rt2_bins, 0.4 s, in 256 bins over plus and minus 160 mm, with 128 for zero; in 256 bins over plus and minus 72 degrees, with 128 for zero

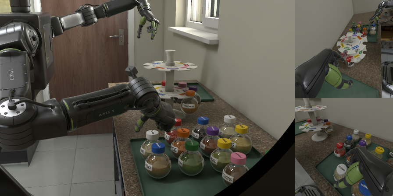R 429 -264 128, -20 54 -82, 94 33 -1, 60, tips 15 -4 124, 15 97 126, 6 44 74, -10 40 66, -21 39 60. L 513 378 340, -26 -22 -94, -64 77 0, 48, tips 15 -4 124, 15 -89 126, 7 -43 74, -10 -40 66, -22 -39 59. Base. Camera 264 -1141 489, 16 94 -29, 99 -17 0

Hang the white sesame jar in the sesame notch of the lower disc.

0 128 129 127 128 128 128 95 128 128 128 128 128 128 128 128 128 128 128 128 128 128 128 128 128 128 128 128 128 129 128 128 128 128 128 128 128 128 128 128 128 128 128 128 128 128 128 128
